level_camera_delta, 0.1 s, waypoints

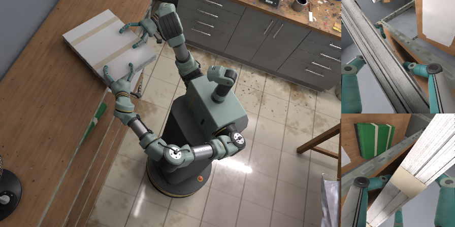R -28 1171 940, -72 38 -58, -30 -92 -24, 86, tips 0 -21 141, 54 40 145, -56 34 147. L -70 1171 754, -16 28 95, 4 96 -27, 85, tips 0 20 141, 53 -40 146, -57 -33 146. Camera 2428, 13 89 43, 99 -15 0

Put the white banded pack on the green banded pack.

R495458462494486501485t500520488i500486502m502496501 L516446457494491503486t500483490i502512501m504505501
